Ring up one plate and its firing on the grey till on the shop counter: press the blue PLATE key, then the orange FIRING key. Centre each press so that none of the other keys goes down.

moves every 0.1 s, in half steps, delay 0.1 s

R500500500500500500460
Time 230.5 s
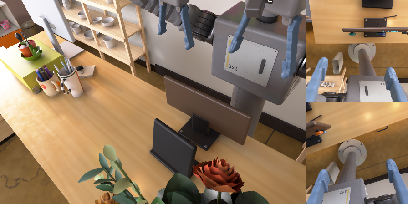C546 R506597415500600500439500579124e463567477 L552583357500600501439499579124e617553319

R506502490496498504460 L506498496500498500500
R515506474492496508460 L516494488500494500500
R531510447484494516500 L532488477500488500500
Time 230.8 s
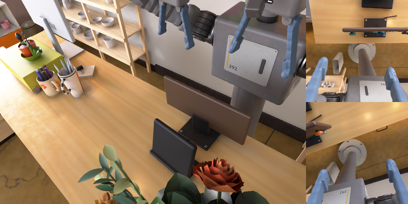C546 R506597415500600500439500579124e463567477 L552583357500600501439499579124e617553319

R544516425478490524460 L545484467500482500500
R554518407473488529460 L555480459500478500500e572492509
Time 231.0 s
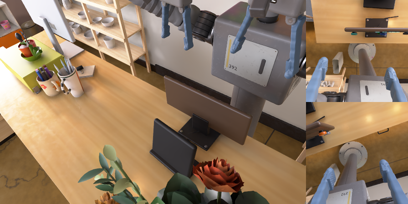C546 R508597412497600497438500578085e463566474 L554582356500600501437499578124e619553319

R560520399469488533460 L559478455500476500500e580490512
R564520397469486533460 L555480459500478500500e574490514
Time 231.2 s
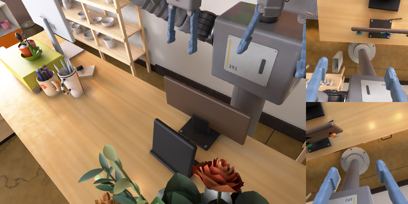C546 R511598405489599490436500576084e465564468 L558581353500600501433499574124e624553319

R564520397467486533500 L547482467500482500500
R564520395467486533460 L532488477500488500500
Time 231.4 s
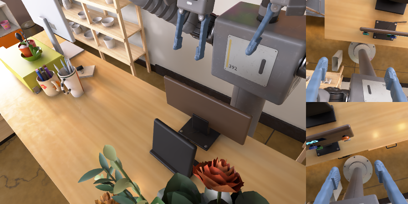C546 R516600398481596482433500574066e467562460 L562579350499600501428499570124e630552320

R564520395467486531460 L518494488
R558516407471486529472
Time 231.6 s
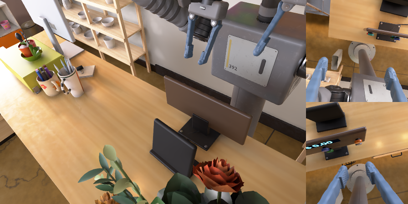C546 R521602390473593474430500572028e471559453 L565578348499600501426499567124e634552320

R546514423474488523500
R531508447482492516500
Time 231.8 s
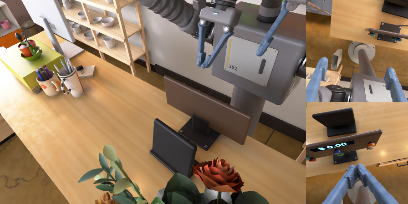C546 R526603382467588465428500569000e475556446 L566578347499600501425499566124e635552321

R517504470 L500500500
hold
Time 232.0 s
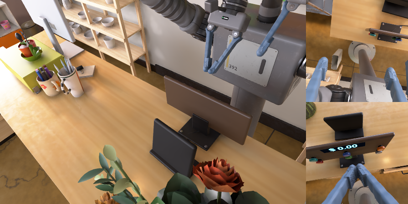C546 R529604377463584460426500567000e479555442 L566578347499600501425499566124e635552321

hold
hold
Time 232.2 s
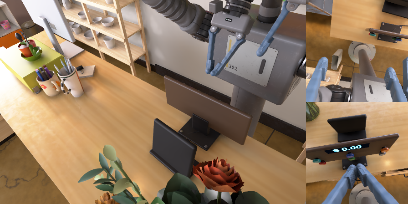C546 R529604375462582458426500567000e480554440 L566578347499600501425499566124e635552321

R500506498
R500530490e494518476
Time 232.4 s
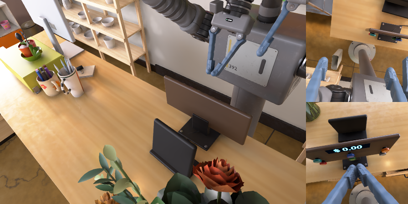C546 R530604375462582457426500567000e480554440 L566578347499600501425499566124e635552321

R500560480e489532458
R497590466e487546442
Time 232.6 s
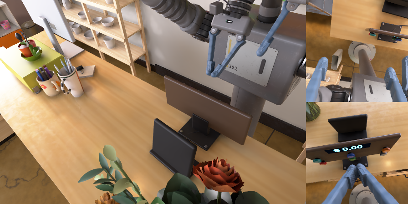C546 R530606374462582457426500567000e480554440 L566578347499600501425499566124e635552321

R493600456e487552440
R487586454
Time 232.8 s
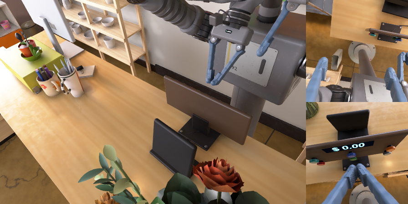C546 R529613372462582458426500567000e479558436 L566578347499600501425499566124e635552321

R481560456
R479532464
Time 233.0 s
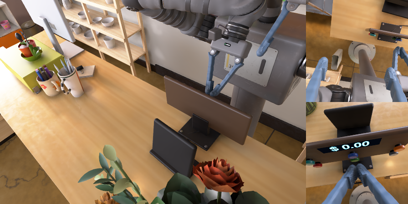C546 R528620368462582458426500567000e478562431 L566578347499600501425499566124e635552321

R477514468
R479506474
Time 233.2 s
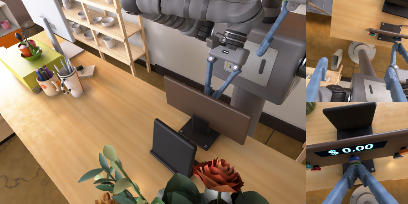C546 R527622365462582458426500567000e477564430 L566578347499600501425499566124e635552321

R482502478
hold
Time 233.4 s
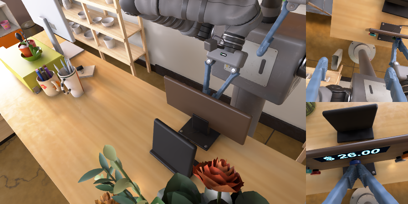C546 R525622364462582458426500567000e476565430 L566578347499600501425499566124e635552321

R490502488
hold
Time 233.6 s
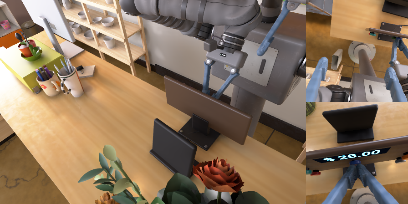C546 R525622364462582458425500567000e476565430 L566578347499600501425499566124e635552321

hold
R504502504
R516502522
R515502544
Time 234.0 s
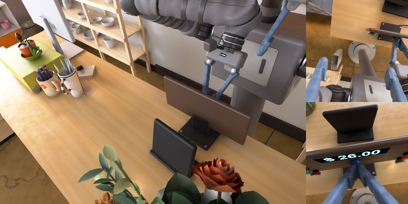C546 R525622364462582457426500567000e476564430 L566578347499600501425499566124e635552321

R505502566
R478500580e465506555
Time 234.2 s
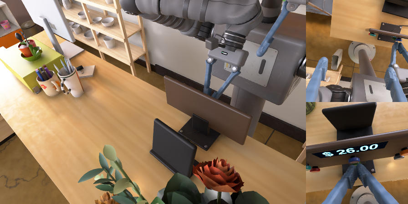C546 R527623367462582457426500567000e476564430 L566578347499600501425499566124e635552321

R450500585e446516581
R426500584e432528603
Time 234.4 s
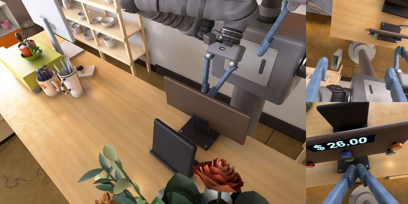C546 R525623373462582457425500567000e475564433 L566578347499600501425499566124e635552321

R412502576
R411502560
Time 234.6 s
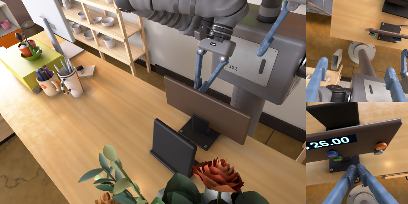C546 R520623379462582457425501567000e470565440 L566578347499600501425499566124e635552321

R423502540
R440500515
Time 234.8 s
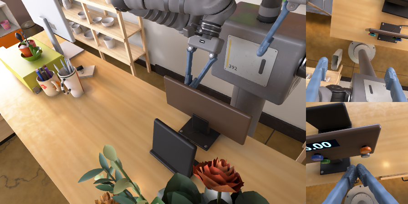C546 R513623384462582457425501567000e465568449 L566578347499600501425499566124e635552321

R456500495
R468500481500500502500
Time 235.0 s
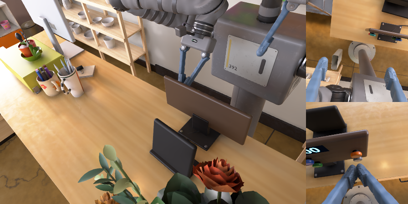C546 R508623385462582457425500567000e462571456 L566578347499600501425499566124e635552321

R474500477
R478500476
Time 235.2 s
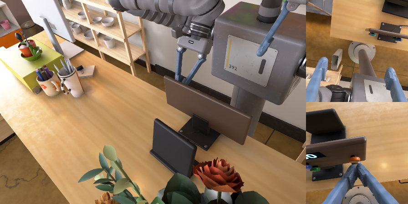C546 R506623384462582457425500567000e461572458 L566578347499600501425499566124e635552321

R482500480
R486500484500500500500
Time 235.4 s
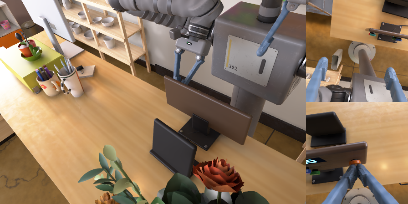C546 R504623382462582457425500566000e461572458 L566578347499600501425499566124e635552321

R488500486
hold
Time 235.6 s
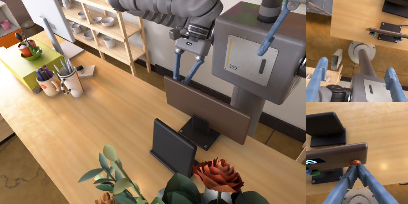C546 R504623382462582458425500566000e461572458 L566578347499600501425499566124e635552321

hold
R504500506
R521498526498500500540
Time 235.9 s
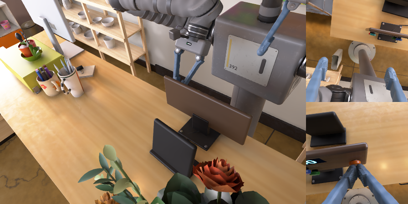C546 R504623382462582458425500566000e460572458 L566578347499600501425499566124e635552321

R533484545498500500540
R541466563500500500540
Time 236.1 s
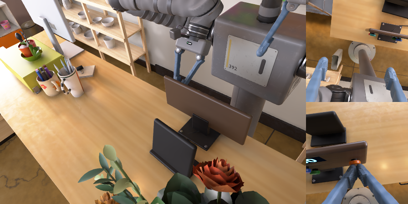C546 R505623383462582457425500566000e461572458 L566578347499600501425499566124e635552321

R535438569500500500540e517466534
R527420565500500500540
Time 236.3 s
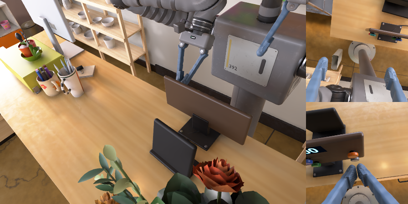C546 R509620388462582457425500566011e462570459 L566578347499600501425499566124e635552321

R517418558500500500540
R511430546502500500540
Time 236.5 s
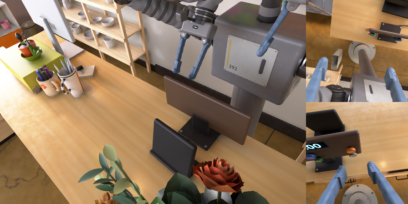C546 R511614393462582457425500566045e463567462 L566578347499600501425499566124e635552321

R507454528502500500540
R502476514502500500540
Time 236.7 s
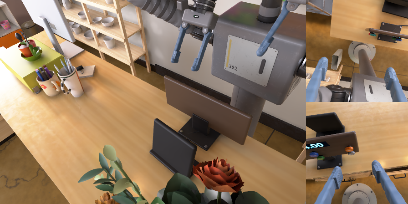C546 R512608397462582457425500566087e465564468 L566578347499600501425499566124e635552321

R502490506500502500538
hold
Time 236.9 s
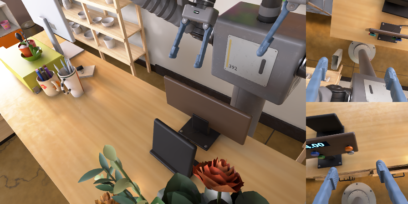C546 R512607398462582457425500566085e465564468 L566578347499600501425499566124e635552321

hold
R500500500500500500500
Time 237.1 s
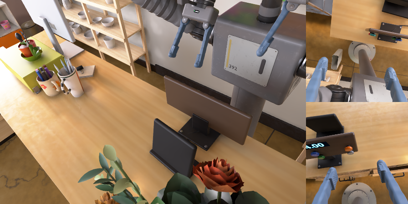C546 R512606398462582457425500567098e465563468 L566578347499600501425499566124e635552321

hold
hold
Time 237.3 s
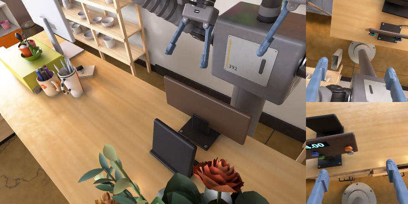C546 R512606398462582457425500567124e465563468 L566578347499600501425499566124e635552321

hold
hold
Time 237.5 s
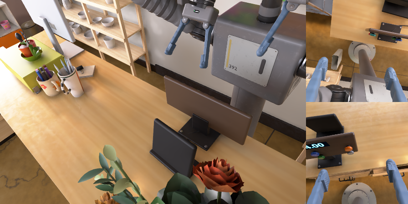C546 R512606398462582457425500566124e465563468 L566578347499600501425499566124e635552321

hold
hold
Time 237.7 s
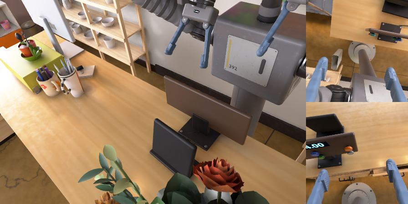C546 R512606398462582457425500566124e465563468 L566578347499600501425499566124e635552321

hold
hold
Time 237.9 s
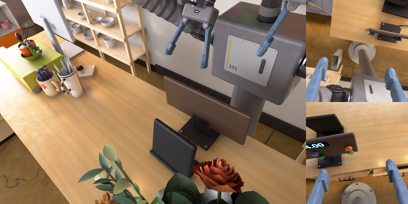C546 R512606398462582457425500566124e465563468 L566578347499600501425499566124e635552321

done
